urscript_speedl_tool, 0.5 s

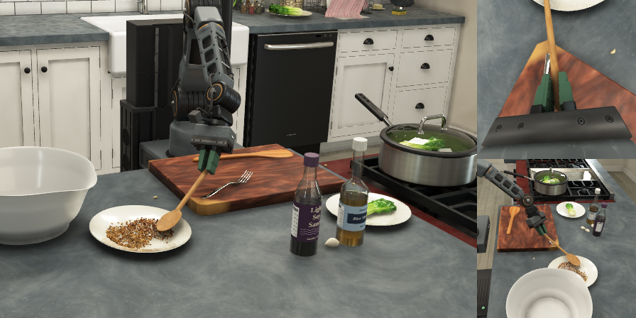R -45 631 1723, -16 79 -59, -93 7 35, 11. Camera 1638, 2 33 94, 100 -5 0

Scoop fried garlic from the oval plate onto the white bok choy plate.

speedl(in_tool([-0.075, -0.106, -0.124, 0.34, 0.08, 0.22]), a=5)
rq_move(255)
